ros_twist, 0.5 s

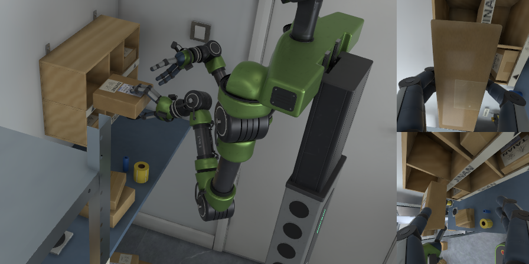R 582 -155 376, 55 68 -49, 17 -66 -73, 121, tips 0 -69 146, 12 69 147, -12 70 147. L 546 45 375, 98 21 6, 6 1 -100, 53, tips 0 34 145, 12 -37 146, -12 -37 146. Base. Camera -300 1294 1320, 35 -74 -57, -86 -49 11

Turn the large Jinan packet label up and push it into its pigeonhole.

right_twist: {linear: {x: 0.000, y: 0.000, z: 0.000}, angular: {x: 0.00, y: 0.00, z: 0.00}}
right_gripper: {position: 0.080}
right_thumb: {thumb_x: 0.000, thumb_y: 0.034, thumb_z: 0.001}
right_index: {index_x: 0.000, index_y: -0.037, index_z: 0.000}
right_middle: {middle_x: 0.000, middle_y: -0.038, middle_z: 0.000}
left_twist: {linear: {x: 0.146, y: 0.032, z: -0.005}, angular: {x: 0.00, y: 0.00, z: 0.00}}
left_gripper: {position: 0.038}
left_thumb: {thumb_x: 0.000, thumb_y: 0.000, thumb_z: 0.000}
left_index: {index_x: 0.000, index_y: 0.000, index_z: 0.000}
left_middle: {middle_x: 0.000, middle_y: 0.000, middle_z: 0.000}
cmd_vel: {linear: {x: 0.000, y: 0.000}, angular: {z: 0.000}}
